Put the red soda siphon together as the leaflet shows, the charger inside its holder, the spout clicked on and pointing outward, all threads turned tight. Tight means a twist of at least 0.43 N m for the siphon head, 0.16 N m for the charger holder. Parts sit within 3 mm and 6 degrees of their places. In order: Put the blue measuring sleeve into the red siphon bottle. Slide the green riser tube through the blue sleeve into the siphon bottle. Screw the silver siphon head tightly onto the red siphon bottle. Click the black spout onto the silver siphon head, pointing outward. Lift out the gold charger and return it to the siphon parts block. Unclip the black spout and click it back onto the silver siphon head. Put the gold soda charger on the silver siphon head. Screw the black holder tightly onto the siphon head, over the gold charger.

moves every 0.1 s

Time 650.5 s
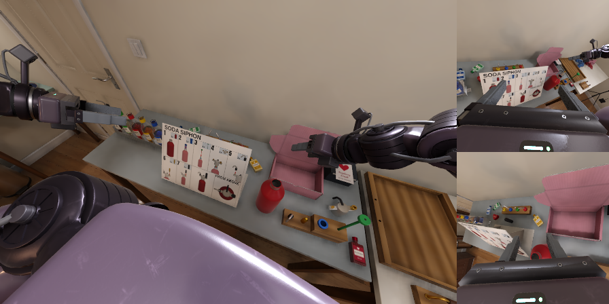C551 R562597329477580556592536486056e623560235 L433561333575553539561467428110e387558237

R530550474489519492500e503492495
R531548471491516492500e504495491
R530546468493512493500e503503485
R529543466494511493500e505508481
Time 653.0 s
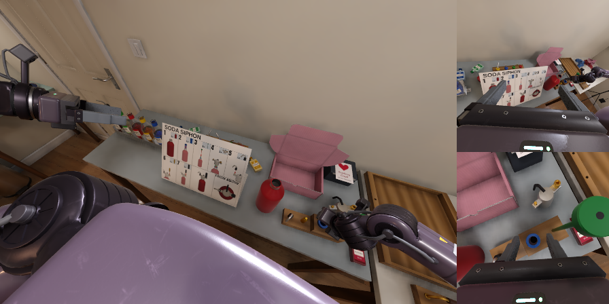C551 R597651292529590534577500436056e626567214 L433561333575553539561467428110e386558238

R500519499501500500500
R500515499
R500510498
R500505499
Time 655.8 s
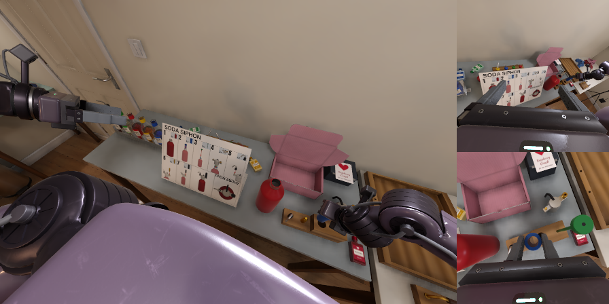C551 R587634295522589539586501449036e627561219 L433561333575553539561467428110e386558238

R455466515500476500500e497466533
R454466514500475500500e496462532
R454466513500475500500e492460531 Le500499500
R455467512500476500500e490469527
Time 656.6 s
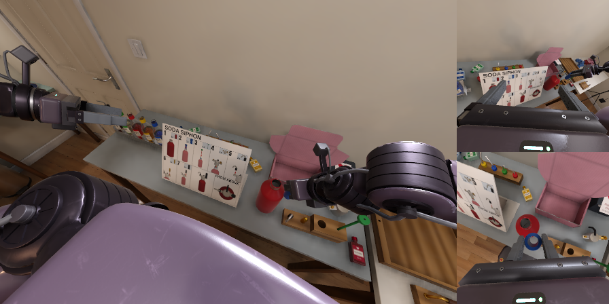C551 R551607306494589544599500514036e621537242 L433561333575553539561467428110e387558237

R487489503500493500500
R493494501500496500500
hold
hold
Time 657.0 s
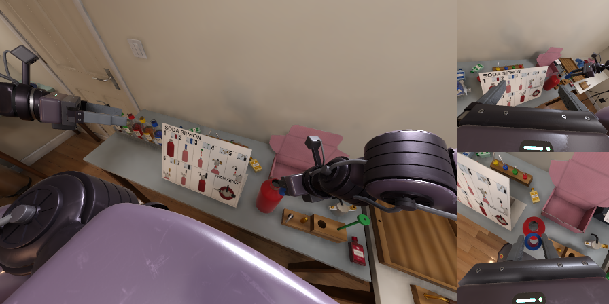C551 R547604307491590544598500521036e619536245 L433561333575553539561467428110e387558237

hold
hold
hold
R501500498
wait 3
R499501507
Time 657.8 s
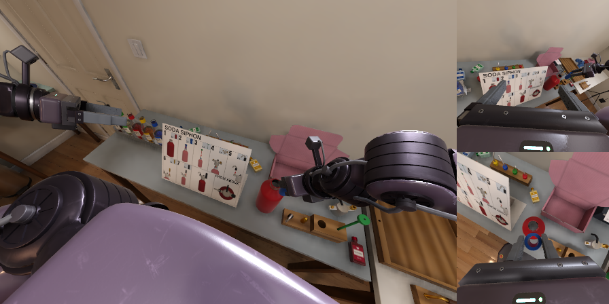C551 R547605308491590544598500521036e619536245 L433561333575553539561467428110e387558237

R497503515
R496505519501500501500
R496504519
R498503514
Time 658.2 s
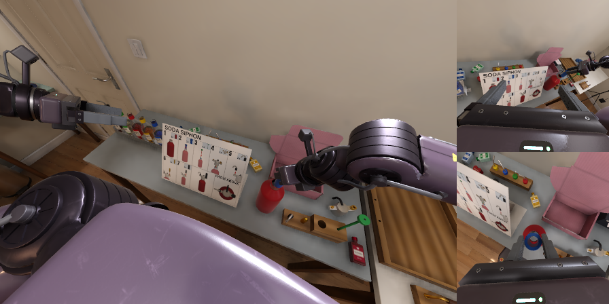C551 R546607315490589544598501521036e617538249 L433561333575553539561467428110e387558237

R499503508
R499507503
R500513500
R501520499
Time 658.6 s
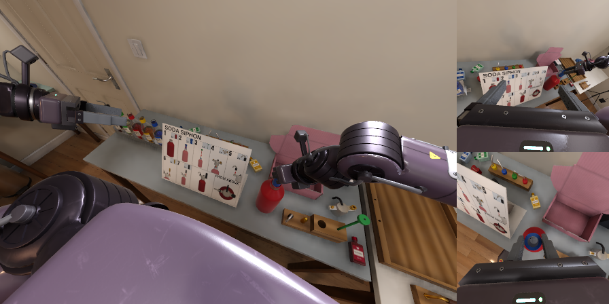C551 R545611318490589544598500521036e616540251 L433561333575553539561467428110e387558237

R501523498
R500522498e499509503
R500519499
R500516499
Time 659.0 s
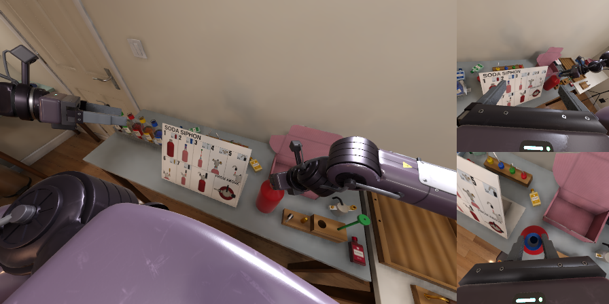C551 R545620318490589544598500521036e616544252 L433561333575553539561467428110e387558237

R500513498
R501507498
hold
hold
hold
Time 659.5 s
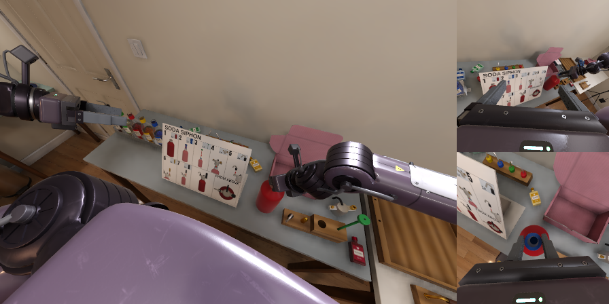C551 R545623318490589545598500521036e616546252 L433561333575553539561467428110e387558237

R501502498499500500516
hold
hold
hold
R500499498
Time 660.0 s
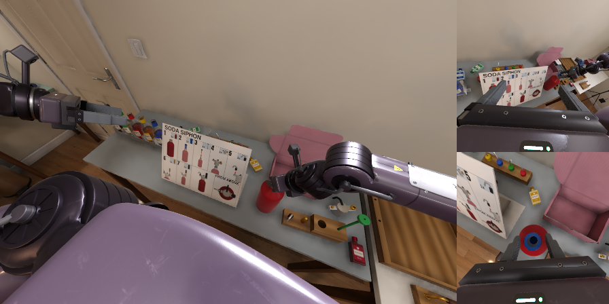C551 R546624318490589544598501521052e616546252 L433561333575553539561467428110e387558237

hold
R502492497500501500500
R505481497500502500500
R517479491501508500500
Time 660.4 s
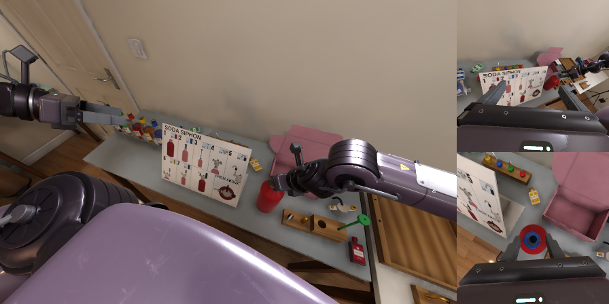C551 R546620317491589544598501520052e616544251 L433561333575553539561467428110e387558237

R538487482501517500500
R552495475500524500500
R556497472500526500500e516496464
R556498472500526500500e513493464
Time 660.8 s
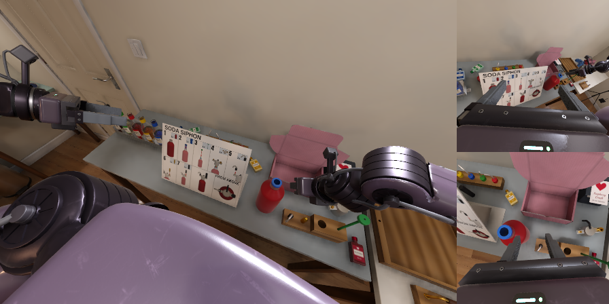C551 R563617310503589545600501493052e623542237 L433561333575553539561467428110e387558237

R556498473500526499500e510487464
R555498473500526499500e507483464
R555497472500526500500e505488463
R552497472500524500500e503491465
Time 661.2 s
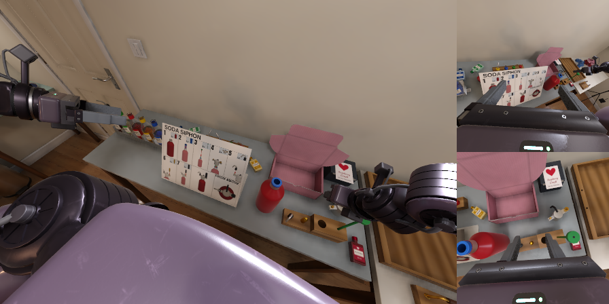C551 R590615297522589540587501450052e627537220 L433561333575553539561467428110e386558237

R548498474500522500500e501493470
R541499478500519499500
R531499483500515499500
R520499489500510500500
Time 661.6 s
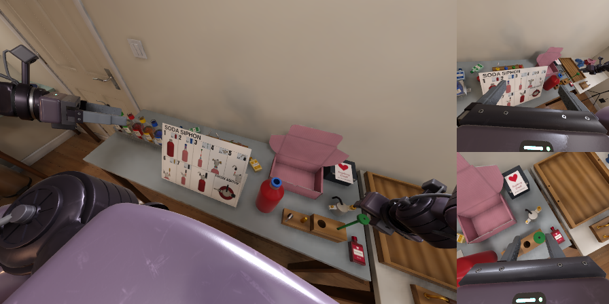C551 R608615288533589532569501428052e627536209 L433561333575553539561467428110e386558238

R511499494500505500500
R504499497
hold
hold
hold
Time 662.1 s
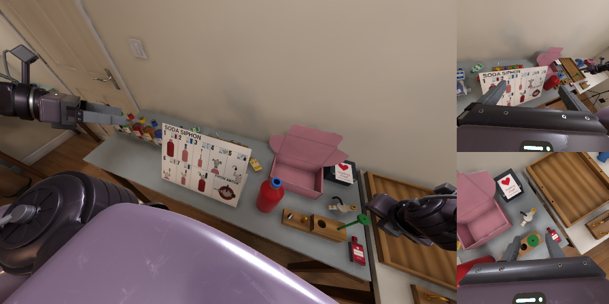C551 R611615287534589531566501425052e628537206 L433561333575553539561467428110e386558237

R500499499500501500500
R500504499
R500513500499500500500
R499519500
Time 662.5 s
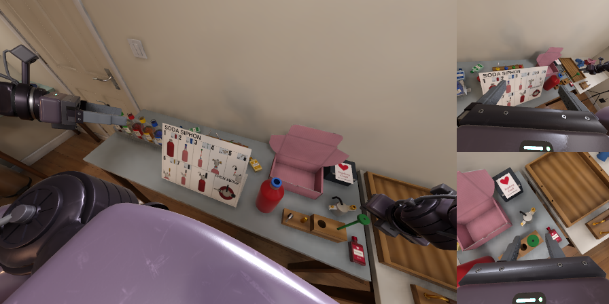C551 R611616287535589530565500424052e628538208 L433561333575553539561467428110e386558237

R499519500
R500516499
R500512498
R500508498
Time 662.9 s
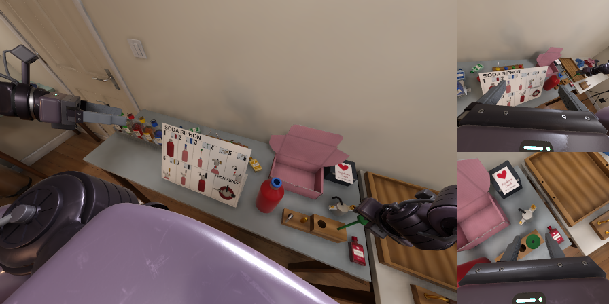C551 R611624287534589529565500424052e628540209 L433561333575553539561467428110e386558237

hold
hold
R500499499500500500493
hold
hold
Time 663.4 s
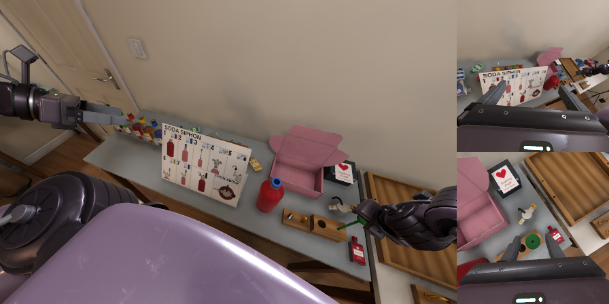C551 R611626287534589529565500424052e628540210 L433561333575553539561467428110e386558237

hold
hold
R500500499500500500493
hold
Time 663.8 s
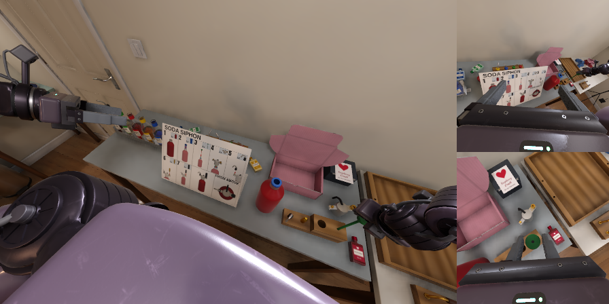C551 R611626287534589529565500424038e628540210 L433561333575553539561467428110e386558237

R500500499500500500493
hold
R499499499500500500493
hold
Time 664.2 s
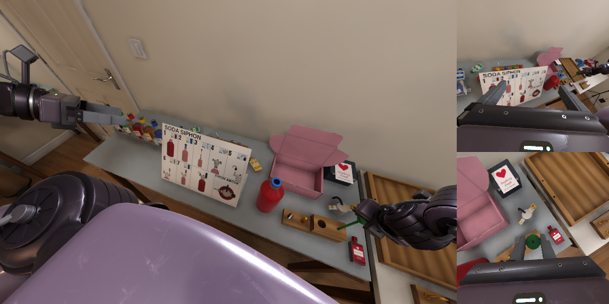C551 R611626287535589529565500424029e628540210 L433561333575553539561467428110e386558237

hold
hold
R500500498500500500493
R500500498500500500504
hold
hold
hold
hold
R500499499
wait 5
R500499500
hold
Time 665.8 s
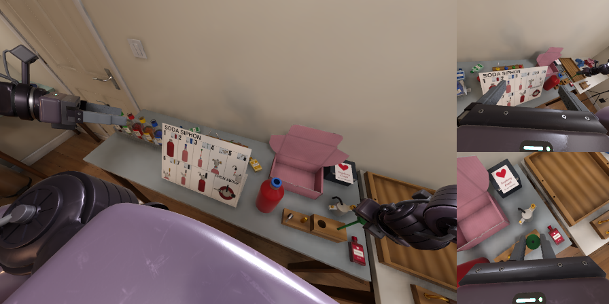C551 R611626287535589529565499424029e628540210 L433561333575553539561467428110e386558237

hold
hold
R500485498
R499469498e498486496
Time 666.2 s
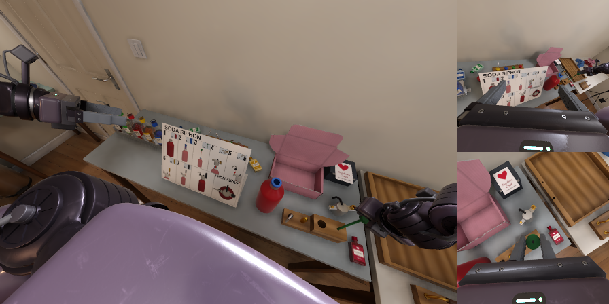C551 R611621287534589529565500424029e628540210 L433561333575553539561467428110e386558237

R498455499e496473496
R494448500500499500500e493464497
R479450505500490500500e490461500
R462457510500481500500e488463503
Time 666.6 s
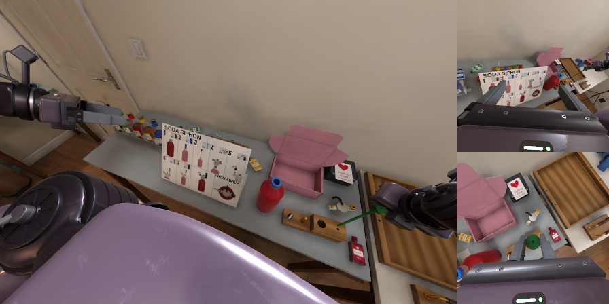C551 R604600289531589533573500432029e625526208 L433561333575553539561467428110e386558237

R452463512500476500500e488467506
R448467513500474500500e489474508
R446468513500473500500e489478511
R446468513500473501500e489480512
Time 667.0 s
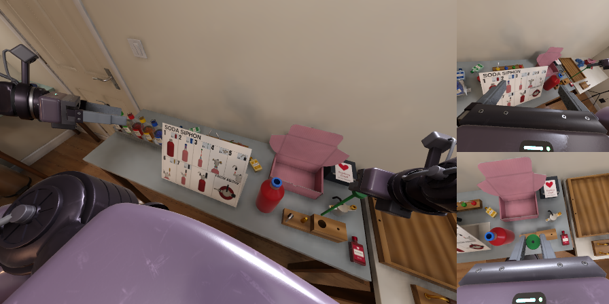C551 R582585295517589542593499464029e620513212 L433561333575553539561467428110e386558237

R446468513500473501500e489480512
R446468513500473501500e488482514
R449470511500475500500
R454473510500477501500
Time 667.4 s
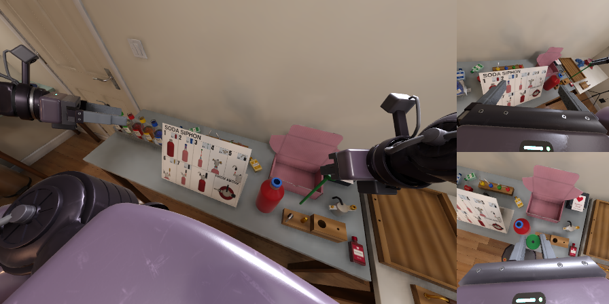C551 R559572300500589545600499502029e614504218 L433561333575553539561467428110e387558237

R463478508501481501500
R474484505501487501500
R485490502500492501500
R493495500500496501500
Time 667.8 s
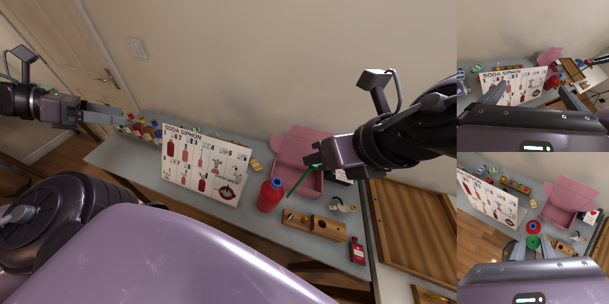C551 R549566302491589544598500520029e611501222 L433561333575553539561467428110e387558237

hold
R500499499
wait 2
R500500498
hold
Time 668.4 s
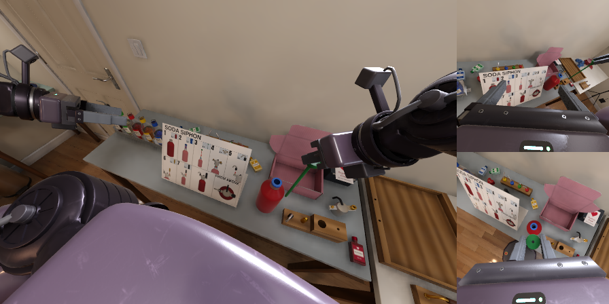C551 R548566303491589544598500520029e611501222 L433561333575553539561467428110e387558237

R499500504
R497502515
R495503525
R494503529
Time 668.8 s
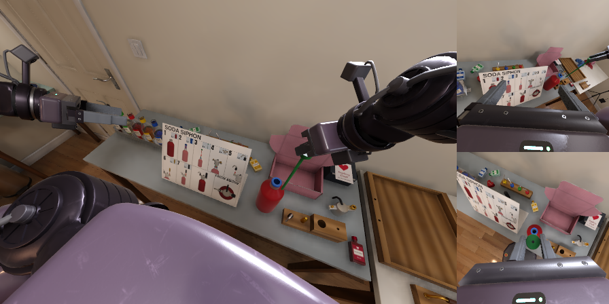C551 R547567311491589544598500520029e609500229 L433561333575553539561467428110e386558238

R495503525
R497502517
R499504508
R500510501
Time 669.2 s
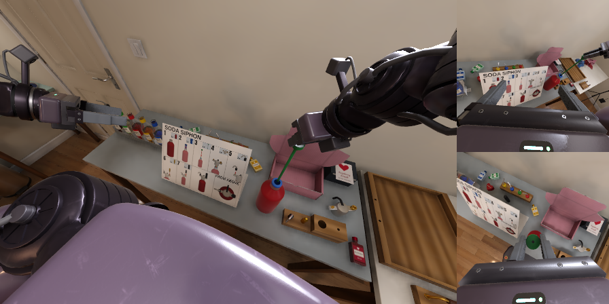C551 R545569318491589544598500520029e606500235 L433561333575553539561467428110e387558237

R501520498501500500500
R501531498
R500540500
R500548500e502515518
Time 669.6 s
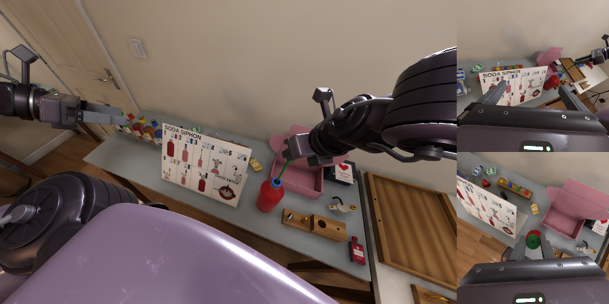C551 R545585318491589545598500520029e607505240 L433561333575553539561467428110e387558237

R500551499
R500551498
R500549498
R501546498
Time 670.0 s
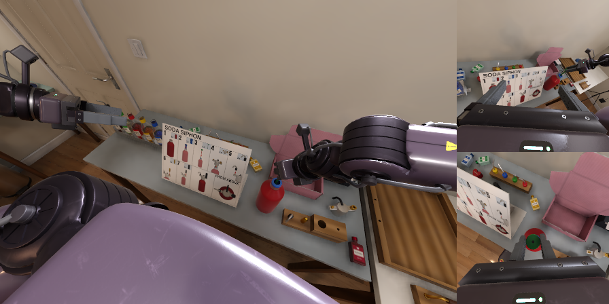C551 R545607318491589545598500520029e608514249 L433561333575553539561467428110e387558237

R501538498e498517515
R501527498
R500519499
R500515499
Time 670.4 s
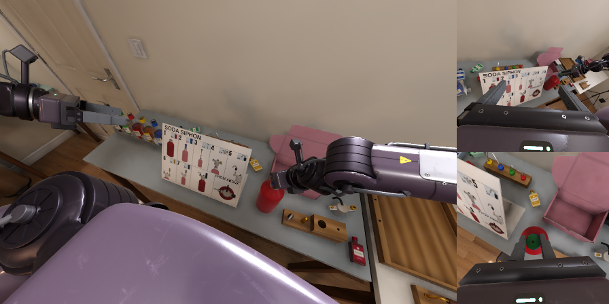C551 R545619318491589545598500520029e608521254 L433561333575553539561467428110e387558237

R501511498
hold
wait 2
R501502498499500500519
hold
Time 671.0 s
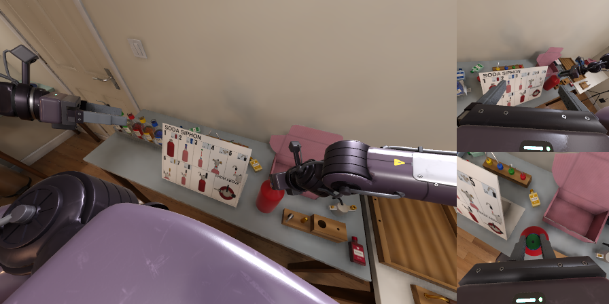C551 R545621319491589545598500520029e608522255 L433561333575553539561467428110e387558237

hold
hold
hold
hold
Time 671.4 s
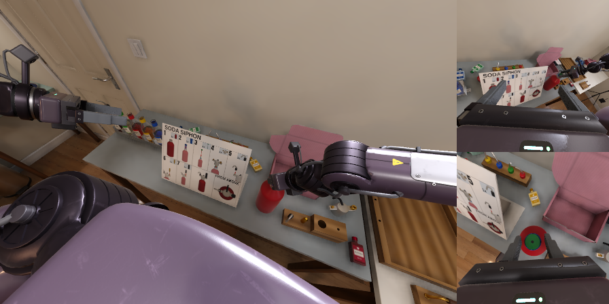C551 R545621318491589544598500520048e608522255 L433561333575553539561467428110e387558237

R500497498500499500527
R503486498500499499500
R511475500499498499500
R530478502496494496500
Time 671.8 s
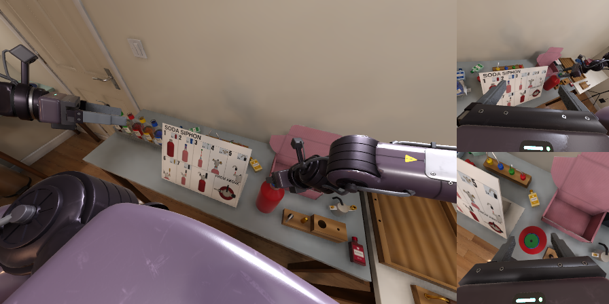C551 R546617318491589544598499521075e609519252 L433561333575553539561467428110e387558237

R550488503493490494500
R560502501492487493500e511496479
R560513500491486493500
R557522498491485493500
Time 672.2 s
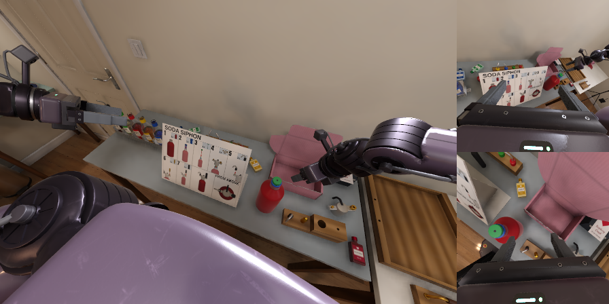C551 R571616320493595531592493539075e614518243 L433561333575553539561467428110e386559237

R554528496491485494500e507517500
R552532493491486494500e511527500
R551534490492487495500e509528502
R550536488493488496500e508527501
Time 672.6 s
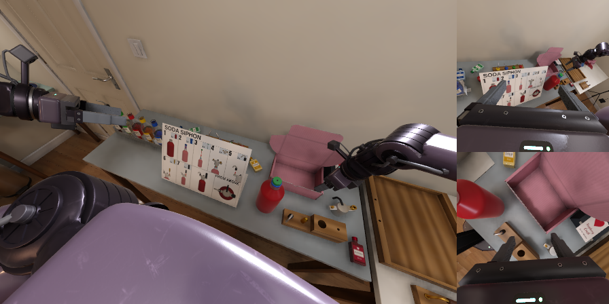C551 R594630318496598517580493559075e618527242 L433561333575553539561467428110e387558237

R549536487493489497500e507528501
R548536485493490497500e505527502
R546535485494490497500e503526503
R541530486495491498500e501523504
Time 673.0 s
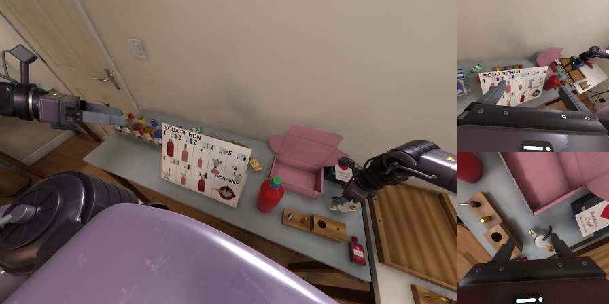C551 R612644313498600507571496570075e620539243 L432561333575553539561467428110e386558237

R534524487495492498500e501521503
R524517490497494498500e500516503
R515510494498497499500
R507503497
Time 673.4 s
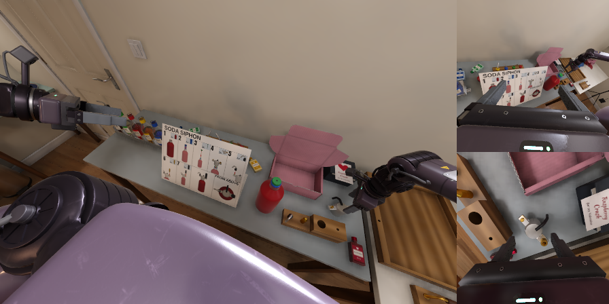C551 R626654308500600501563500578075e620546244 L432561333575553539561467428110e386558237

R501501498
hold
hold
R500509499
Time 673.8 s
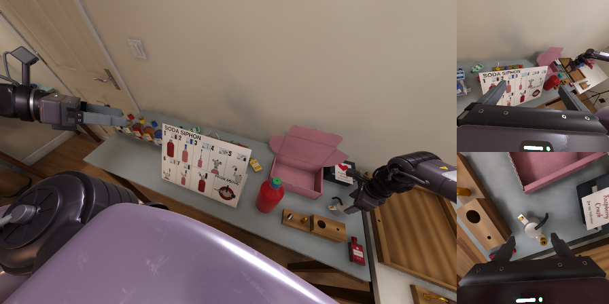C551 R627655308500600500563500578075e620546244 L432562333575553539561467428110e386559237

R499520500
R499523499
R499521500
R500521499
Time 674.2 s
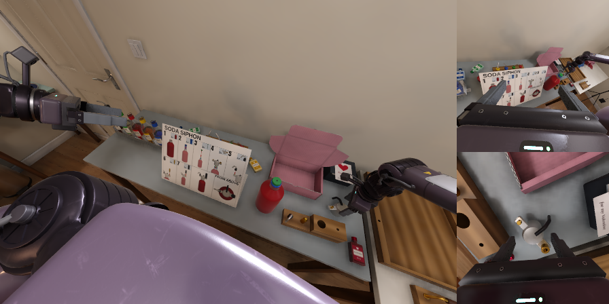C551 R627663308500600500563500578075e618552247 L432562333575553539561467428110e386559237

R500520499
R500516498
R500511499
R500505499
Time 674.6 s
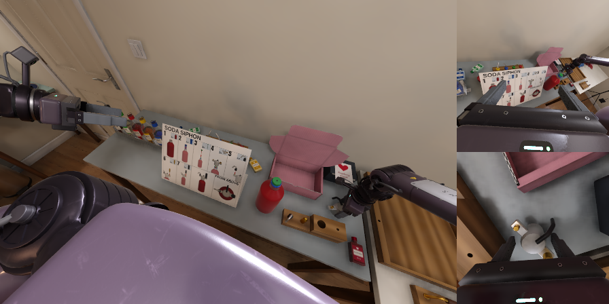C551 R626672308500600500563500578075e617556249 L432562333575553539561467428110e386559237

R500501499
hold
R500500498500500500460
R500499498500500500460
R500499499500500500460
hold
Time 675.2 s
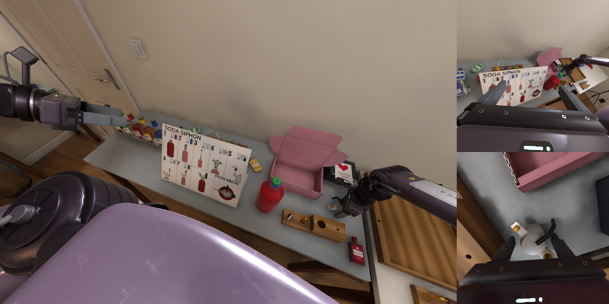C551 R626672308500600500563500578075e617557249 L432562333575553539561467428110e386559237

R500500499500500500460
R500500498500500500460
R500500498500500500490
R500500498500500500490
R500500498500500500490
